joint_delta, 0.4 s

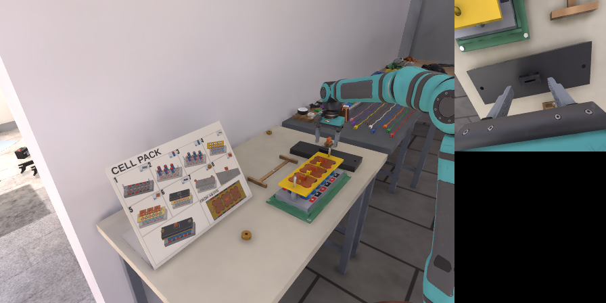R joints 30 10 96 0 74 49, 660 -341 78, 0 1 -100, 98 20 0, 70. Base. Camera 93 638 605, 71 -53 -46, -62 -78 -5

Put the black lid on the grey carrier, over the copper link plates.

R499505520500476501500 B500500500
